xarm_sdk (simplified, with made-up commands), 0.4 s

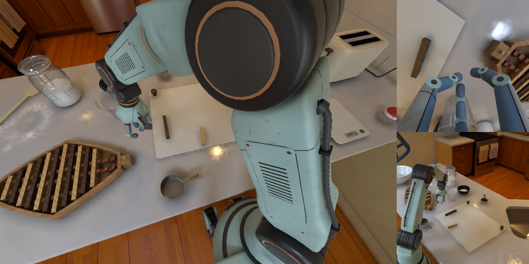R 402 312 100, 1 14 -99, 5 99 14, 19, tips 0 -9 147, 23 11 148, -17 4 144. Base. Camera 37 190 596, 49 -15 -86, -30 -96 0
arm.set_servo_cartesian([402.4, 311.8, 100.4, 172.0, 0.1, 176.9])
arm.set_gripper_position(113)
arm.move_thumb(0.0, -9.5, 146.7)
arm.move_index(22.8, 11.2, 147.8)
arm.move_middle(-17.1, 4.2, 144.4)
base.move(0.0, 0.0, 0.0)

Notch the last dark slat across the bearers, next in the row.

arm.set_servo_cartesian([436.9, 223.8, 81.7, 180.0, 0.2, 176.4])
arm.set_gripper_position(109)
arm.move_thumb(0.0, -9.3, 146.1)
arm.move_index(22.7, 11.1, 147.9)
arm.move_middle(-16.4, 4.1, 143.7)
